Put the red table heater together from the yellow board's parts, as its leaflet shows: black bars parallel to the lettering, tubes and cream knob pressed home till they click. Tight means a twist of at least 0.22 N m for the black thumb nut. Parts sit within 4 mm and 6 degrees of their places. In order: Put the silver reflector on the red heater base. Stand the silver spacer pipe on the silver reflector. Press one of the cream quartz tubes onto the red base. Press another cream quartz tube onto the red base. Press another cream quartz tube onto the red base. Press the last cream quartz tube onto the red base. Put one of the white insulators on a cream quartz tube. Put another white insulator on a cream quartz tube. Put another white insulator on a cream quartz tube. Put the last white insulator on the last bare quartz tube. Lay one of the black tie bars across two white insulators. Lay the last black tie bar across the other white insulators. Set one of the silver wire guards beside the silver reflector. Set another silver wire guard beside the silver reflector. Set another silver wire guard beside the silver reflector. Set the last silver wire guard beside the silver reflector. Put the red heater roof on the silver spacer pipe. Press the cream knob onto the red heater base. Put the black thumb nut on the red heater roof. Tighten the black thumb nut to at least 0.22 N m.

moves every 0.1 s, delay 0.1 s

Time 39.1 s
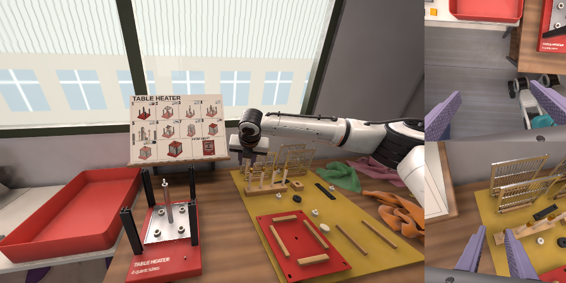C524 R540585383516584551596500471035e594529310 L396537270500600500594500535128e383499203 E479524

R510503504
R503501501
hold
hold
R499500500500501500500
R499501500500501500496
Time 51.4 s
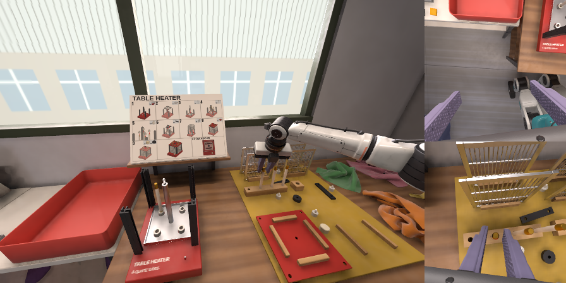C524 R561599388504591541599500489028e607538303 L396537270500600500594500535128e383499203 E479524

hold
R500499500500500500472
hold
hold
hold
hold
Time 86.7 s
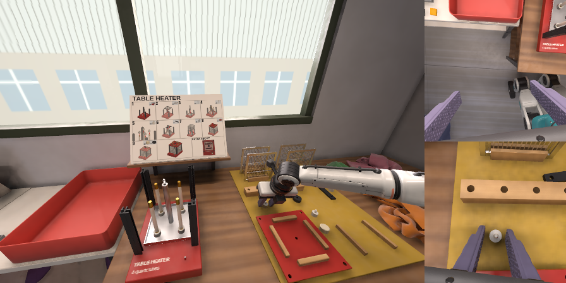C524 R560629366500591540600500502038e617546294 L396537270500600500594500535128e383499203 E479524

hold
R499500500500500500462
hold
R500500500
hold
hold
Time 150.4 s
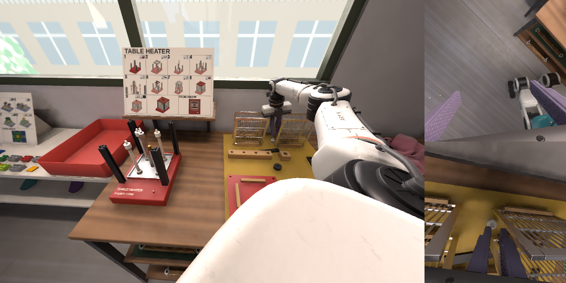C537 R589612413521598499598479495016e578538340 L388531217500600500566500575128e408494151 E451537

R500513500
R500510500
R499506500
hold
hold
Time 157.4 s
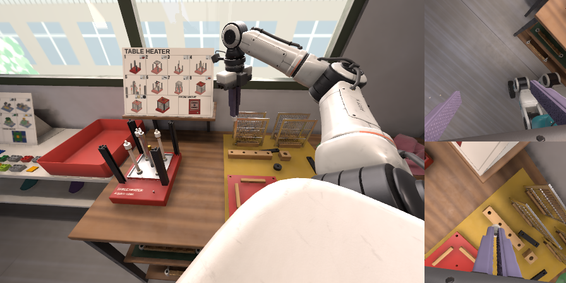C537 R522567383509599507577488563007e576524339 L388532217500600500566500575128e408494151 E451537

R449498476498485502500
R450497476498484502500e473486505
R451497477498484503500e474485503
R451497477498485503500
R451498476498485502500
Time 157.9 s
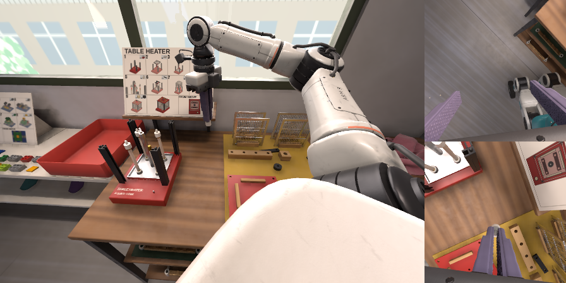C537 R494565371504600506556493583007e562517342 L388531217500600500566500575128e408494151 E451537

R450498476498485502500
R451497477498485503500
R451497477498485503500e465490497
R451497477499485502500
R451496476499485502500
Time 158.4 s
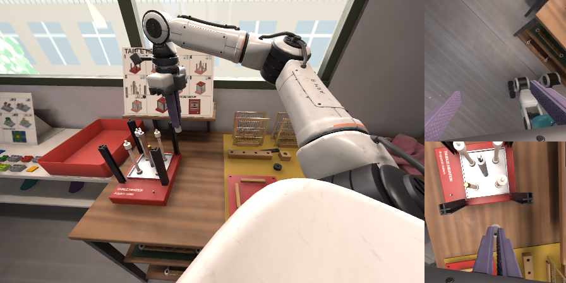C537 R467564358499600503530497595007e542512343 L388531217500600500566500575128e408494151 E451537

R452498477499485502500
R458503480499487502500
R467508484499490502500
R482513492499494502500
R494516498e499504501
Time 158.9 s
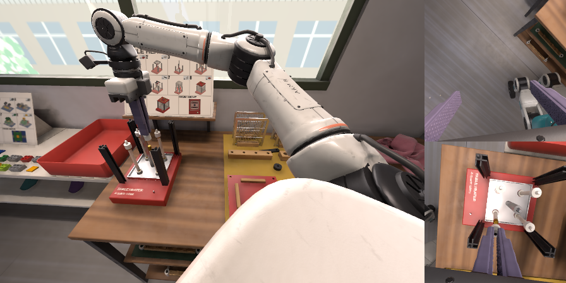C537 R445565347497600500507500600007e522512339 L388532217500600500566500575128e408494151 E451537

R500511500
hold
hold
hold
R500503501
R500506502
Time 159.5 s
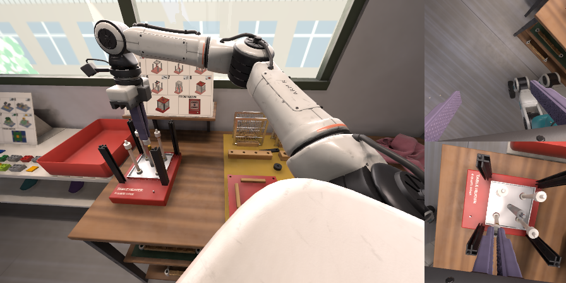C537 R445569347496600500506500600007e522513339 L388531217500600500566500575128e408494151 E451537

R501507502
R501507502
R501508501
R500508500500500501500
R500507500
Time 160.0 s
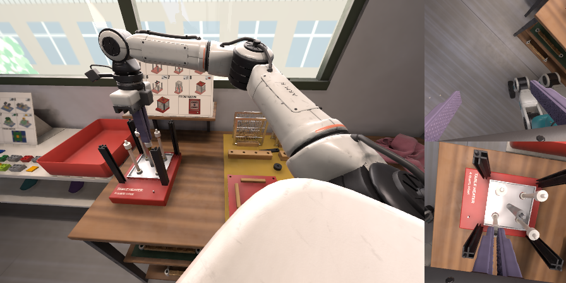C537 R445572348496600500506500600007e522514340 L388531217500600500566500575128e408494151 E451537

R500506500
R500504500
R500502500
hold
hold
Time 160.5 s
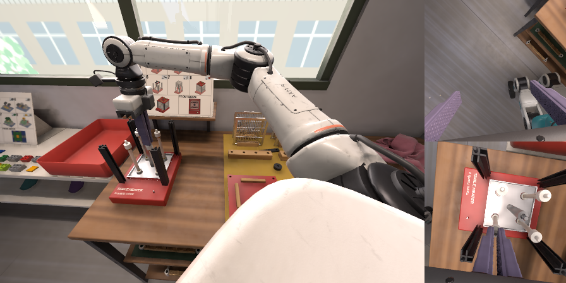C537 R445575348495600500506500600007e523516341 L388531217500600500566500575128e408494151 E451537

R500500500500500500512
hold
hold
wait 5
R500498500
R500493500
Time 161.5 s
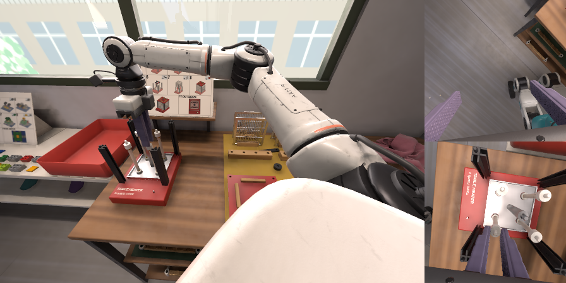C537 R445575348495600500506500600019e523516341 L388531217500600500566500575128e408494151 E451537

R500475500
R500458500
R500458499e495481491
R500469499e495484492
R500484500
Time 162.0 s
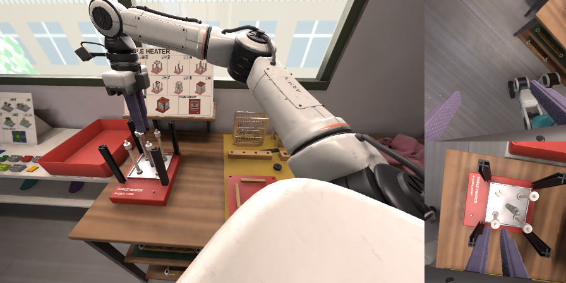C537 R445559348495600500506500600019e521510338 L388531217500600500566500575128e408494151 E451537

hold
R500500500
hold
B500500501
B500500511
B500500526
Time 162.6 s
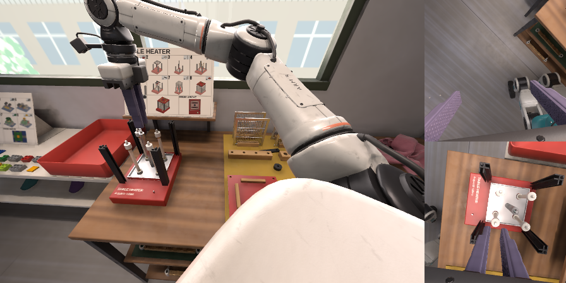C537 R445557348495600500506500600019e521508337 L388532217500600500566500575128e408494151 E451537

R499500499 B500500535
B500500530
B500500515
R501500502
hold
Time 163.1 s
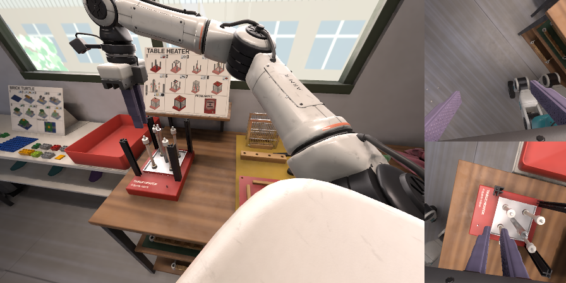C537 R445557347495600500506500600019e520508337 L388532217500600500566500575128e408494151 E451537

hold
hold
E502500
E518500
E544500
E567500
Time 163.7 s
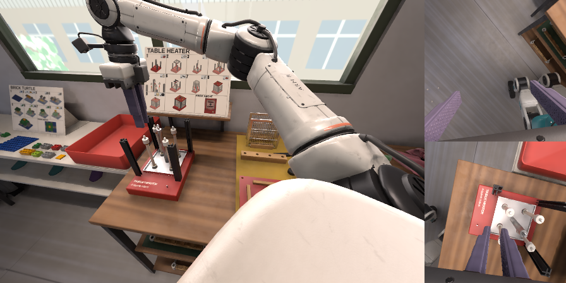C537 R447557349495600500508500600019e522508336 L388532219500600500567500574128e407494153 E452537

E571500
E553500
hold
hold
hold
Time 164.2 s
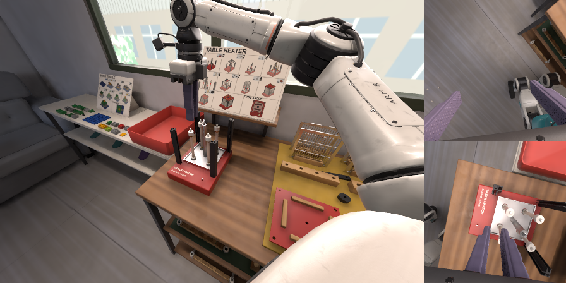C537 R485557359495600502537500593019e553508325 L390532253500600500586500551128e389494184 E469537

hold
hold
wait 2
B500500493
B500500479
R501500501 L501500501 B500500462
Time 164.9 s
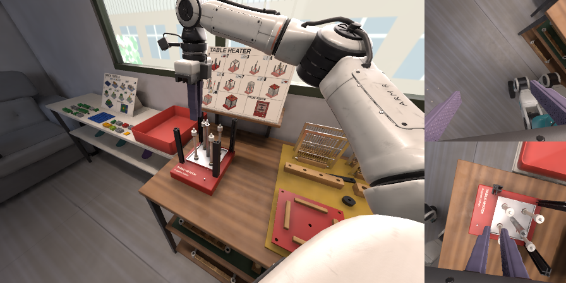C537 R487557359495600502538500592019e555508325 L391532254500600500587500550128e388494185 E470537

R502500501 B500500448
B500500438
R501500500 L500500501 B500500434
B500500436
B500500443
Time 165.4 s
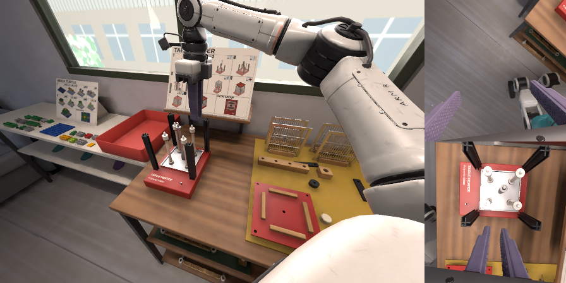C537 R487557359495600502538500592019e555508324 L391532254500600500587500550128e388494186 E470537

B500500454
L500500499 B500500469
R499500499 B500500487
R498500499 L499500498
hold
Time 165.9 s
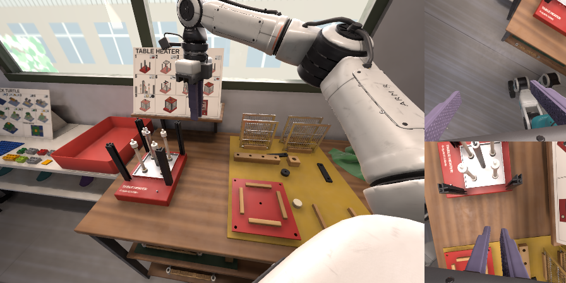C537 R487557359495600502538500592019e555508324 L391532254500600500587500550128e388494185 E470537

hold
hold
R509502502500503500505
R520504505500506500516
R535507509499511500500
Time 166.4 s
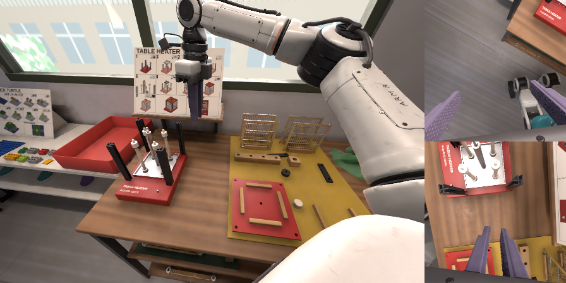C537 R488557359495600502540500592019e556508325 L391532254500600500587500550128e388494185 E470537

R546509512499515500527
R551510514499516499500e539507496
R552510514499516499515e537506494
R552510514499516499500e535508493
R552510514499517499511
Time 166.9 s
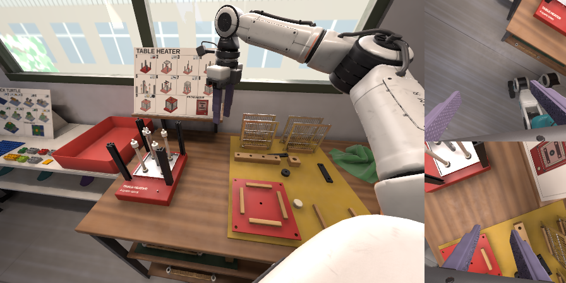C537 R512562366496600502562501578057e575512323 L391532254500600500587500550128e388494185 E470537

R552510514499517499500
R552510514499516499511
R552511514500516499500
R552511513500517499511e524508490
R552510513499517499500
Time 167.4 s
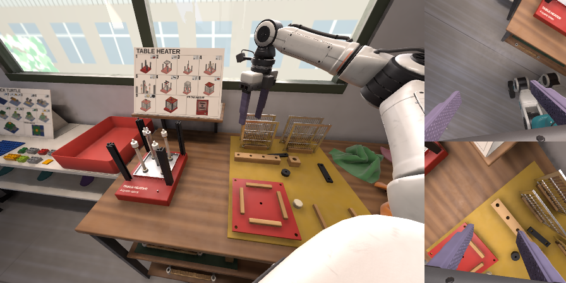C537 R541567373497600502583501555079e592519319 L391532254500600500587500550128e388494185 E470537

R552510514499516499512
R552511514499516499500
R552511514500516499510
R551511513500516499500
R547514512500515499504
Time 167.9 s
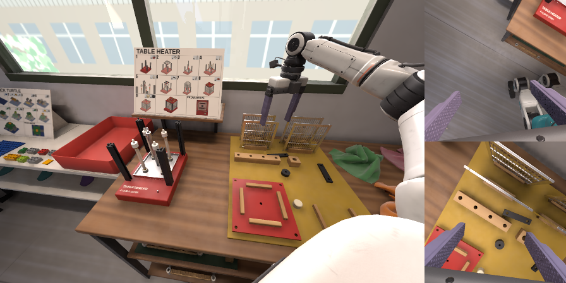C537 R570574381498600500596501527112e601524314 L391532254500600500587500550128e388495185 E470537

R535524510500511499500e505506498
R522536506500507499500e506508497
R510545503
R503551501500501499500
R500552500
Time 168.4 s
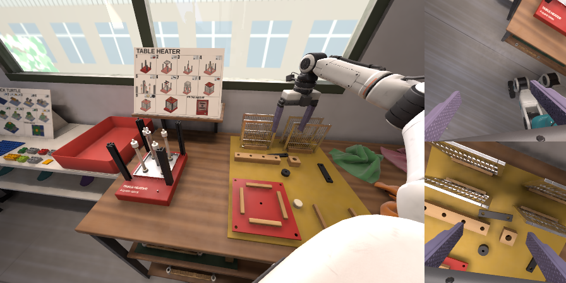C537 R586589385499600500600501509116e605529313 L391532254500600500587500550128e388494185 E470537

R499548500
R499536500
R500522500
R500510500
hold
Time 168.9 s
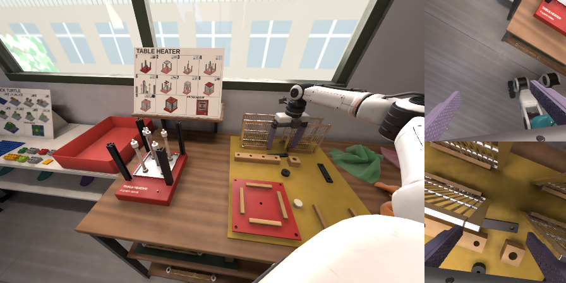C537 R586611385500600499600500509116e605535313 L391532254500600500587500550128e388494185 E470537

hold
hold
R499507500500501500500
R499514500501502500500
R500517500
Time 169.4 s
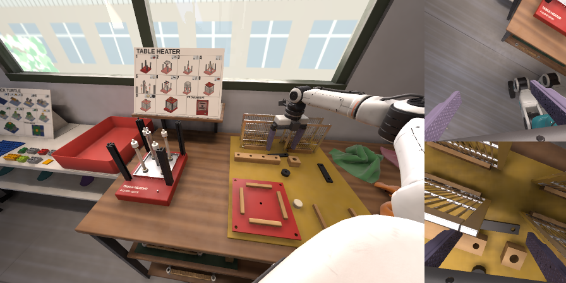C537 R586614385500600500600500507116e605536313 L391532254500600500587500550128e388494185 E470537

R500516500
R499516500e496501504
R500515500
R500513500500500500500
R500510500
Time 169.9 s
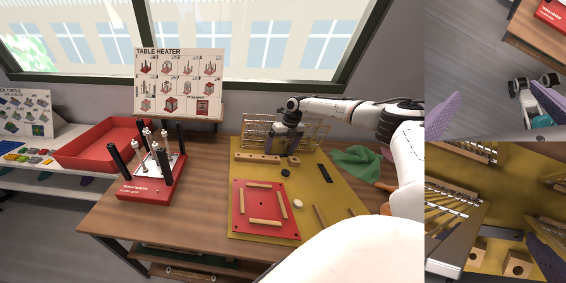C537 R586623385500600500600500507116e604537314 L391532254500600500587500550128e388494185 E470537

R500505500
hold
R500500500
R500500500500500500460
R500500500500500500460
R500500500500500500460
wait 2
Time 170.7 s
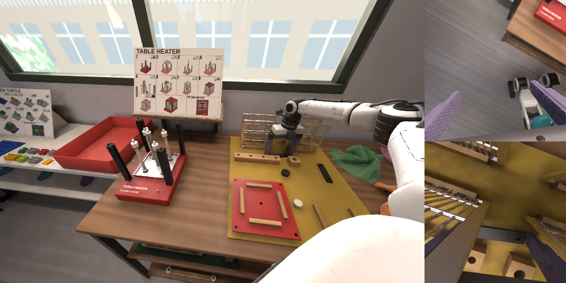C537 R586625385500600500600500507116e604538314 L391532254500600500587500550128e388495185 E470537

R500500500500500500490
R500500500500500500490
R500500500500500500490
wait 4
R500482500
R500463500
R500452500
R500449500
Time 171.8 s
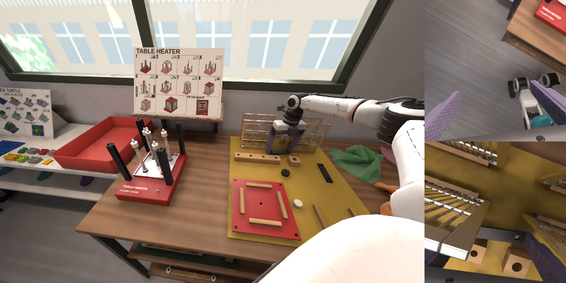C537 R586617385500600501600500507107e605536313 L391532254500600500587500550128e388494185 E470537

R500448500e499484499
R500449499
R499449499
R497452499
R487459497500497500500
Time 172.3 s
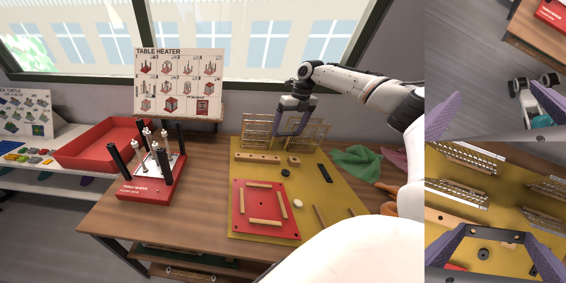C537 R586589385500600501600500507107e605529312 L391532254500600500587500550128e388494185 E470537

R476467493500494500500
R465475489499492499500
R456481487499490500500
R453484486500489500500e489490506
R453485486500489501500e488487505
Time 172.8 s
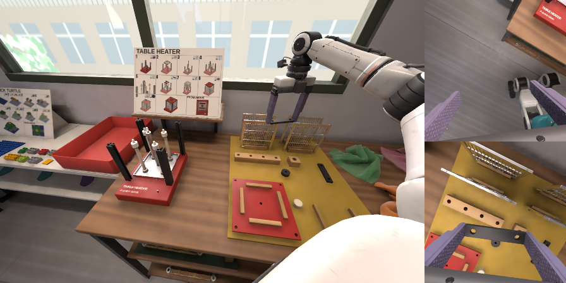C537 R571572380500600500598500518107e601524314 L391532254500600500587500550128e388494185 E470537

R453485486499489501500
R452485486499489500500
R452485486500489500500
R453484486500489501500
R456485486500490501500e477486507
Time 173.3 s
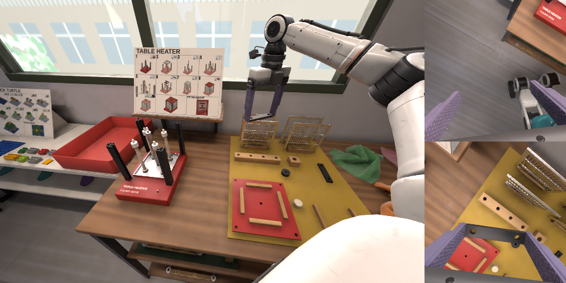C537 R545563373501600501592499538107e592517318 L391532254500600500587500550128e388494185 E470537

R459487488500491500500e477486505
R469490491500493500500
R481494494499495501500
R492497498
hold
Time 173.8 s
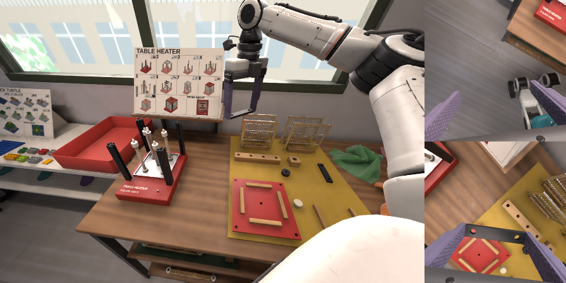C537 R526557367500600500585500552107e581512321 L391532254500600500587500550128e388494185 E470537

R500500500
hold
E498500
E481500
E454500
E429500
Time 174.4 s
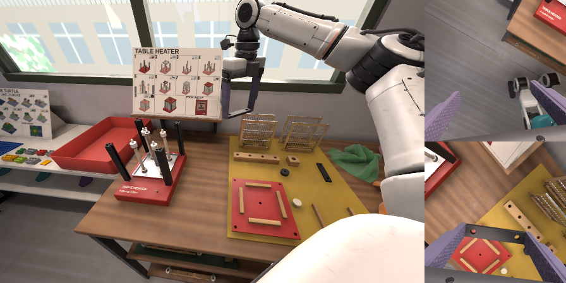C537 R523557367500600500584501554107e579512323 L390532252500600500586500551128e389494183 E469537

E422500
E439500
hold
hold
hold
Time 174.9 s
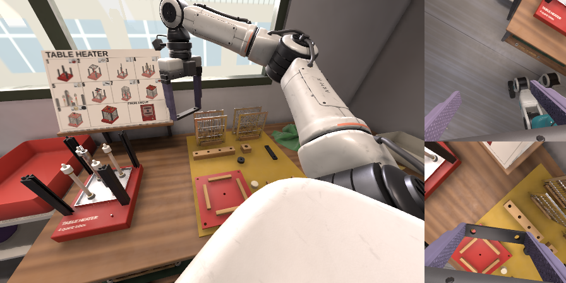C537 R476557367500600500562500578107e544512343 L388532215500600500564500576128e409494149 E450537

hold
hold
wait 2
B500500505
B500500518
L500500499 B500500535
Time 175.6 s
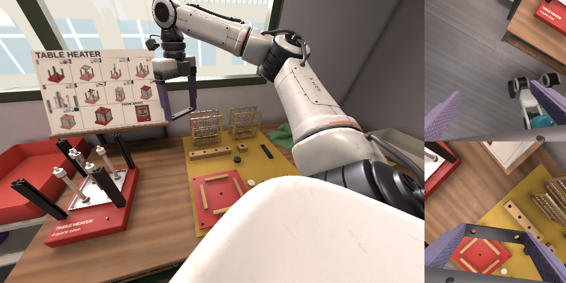C537 R474557367500600500561501579107e542512344 L388532213500600500563500577128e411494148 E449537

R498499499 B500500550
L499500498 B500500561
R499500499 B500500565
R500500499501500500500 L500500499 B500500564
R500500500 B500500558
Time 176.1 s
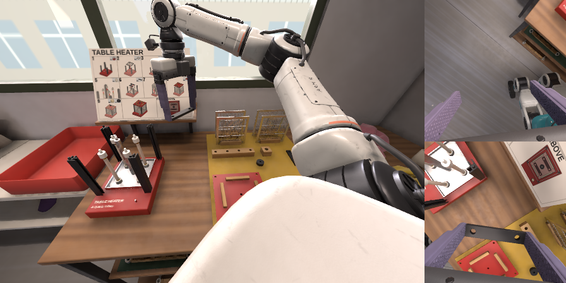C537 R474557367500600500561500579107e542511344 L388532212500600500563500578128e411495147 E449537

B500500548
L500500501 B500500533
R501500501 B500500515
R502500501 L501500502
hold
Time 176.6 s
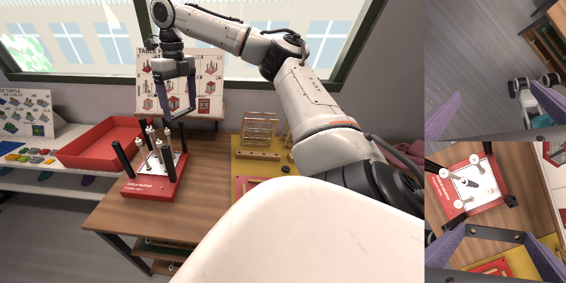C537 R474557367500600500561500579107e542511344 L388532212500600500563500577128e411495147 E449537

R501500500
hold
hold
hold
R494501501500506500500
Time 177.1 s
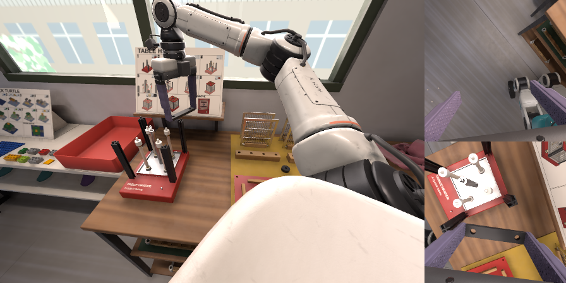C537 R474557367500600500561500579107e542512344 L389532213500600500563500577128e411495148 E449537

R488503502500512500500
R484504503500516500500
R482504504500517500500
R481504504500518500500
R481505504500518500500
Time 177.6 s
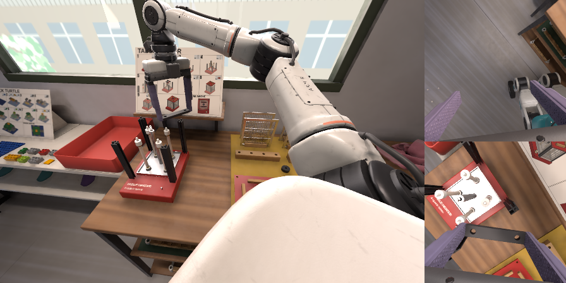C537 R467558368500600500579500561107e536511343 L389532213500600500563500577128e411495148 E449537

R482505504501518500500
R482505504501518500500
R482504504500518501500
R482504504500518501500e482497494
R482504504500518500500
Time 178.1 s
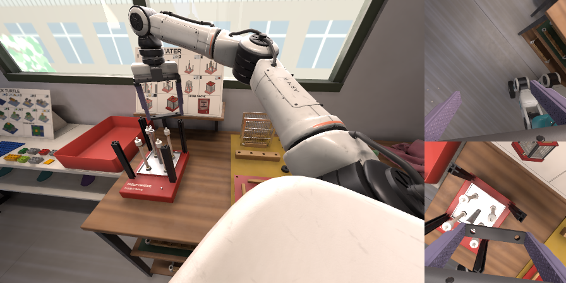C537 R457561370500600500595500531107e525511341 L389532213500600500563500577128e411495148 E449537

R481503503500518500500
R481505503500518500500
R482505504501518501500
R485509504501515500500
R488512503500512500500
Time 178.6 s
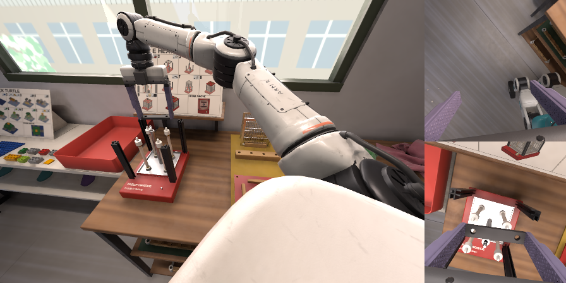C537 R447564372500600500600500497107e512512337 L389532213500600500563500577128e411495148 E449537

R493516501
R497516500500502501500
R500510500
hold
R500500500
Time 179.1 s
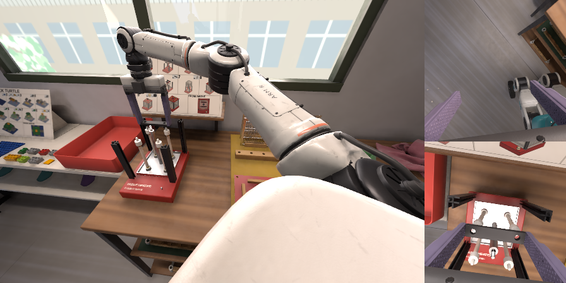C537 R444570373500600500599500488107e509516337 L389532213500600500563500577128e411495148 E449537

hold
hold
R501503499
R501505499
R501506500
R501507500
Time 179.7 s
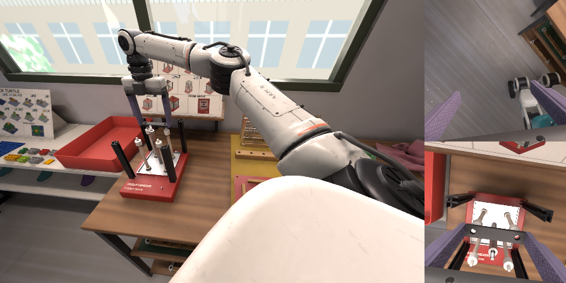C537 R444572373500600500599500488107e510516338 L389532213500600500563500577128e411495148 E449537

R501508499501500499500
R500508500
R500508500
R500507500
R500504500
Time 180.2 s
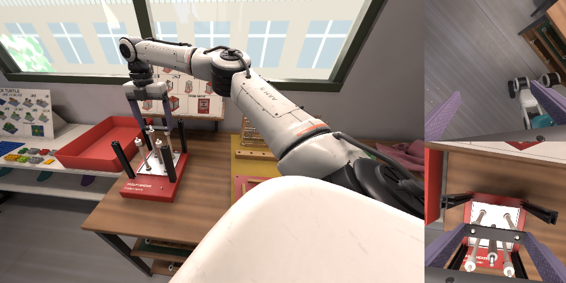C537 R445576372501600500599499488107e511518339 L389532213500600500563500577128e411495148 E449537

hold
hold
R500500500500500500512
hold
hold
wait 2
